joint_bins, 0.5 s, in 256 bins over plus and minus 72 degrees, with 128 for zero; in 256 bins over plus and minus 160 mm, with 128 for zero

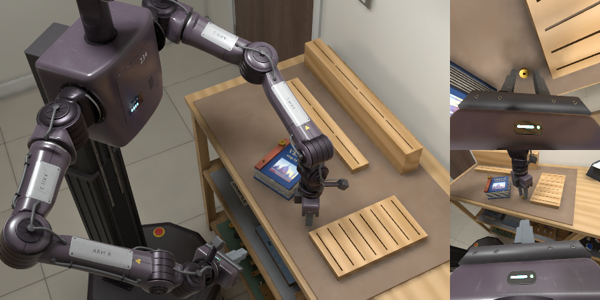R joints 90 73 -122 103 -14 33 -124, 494 -201 198, 25 81 -53, 95 -30 0, 0. L joints 72 7 -101 43 -68 -3 -33, 575 87 32, -1 0 -100, 34 -94 0, 36. Torso joints 839. Base. Camera 874 -925 1498, -32 59 -74, 90 42 -6

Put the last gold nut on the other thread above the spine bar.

128 128 128 128 128 128 128 1 126 126 127 124 130 129 126 83 128 128 128 128
